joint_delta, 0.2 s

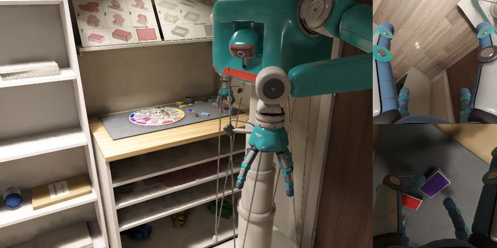R joints -54 -8 53 109 41 -78 -57, -158 -500 39, 0 -1 -100, 97 -25 0, 41, tips 0 -27 123, 93 0 111, 0 28 123, -90 0 114. L joints 19 77 -35 116 -107 80 -51, 343 424 198, 0 0 -100, 0 -100 0, 126, tips 0 73 123, 73 0 123, 0 -73 123, -73 0 123. Torso joints 617. Base. Camera 753 869 550, -40 -85 -35, -90 44 -4

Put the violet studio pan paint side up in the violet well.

R506501496484495513494492t500505500i502500498m500497500r494500494 B500500500
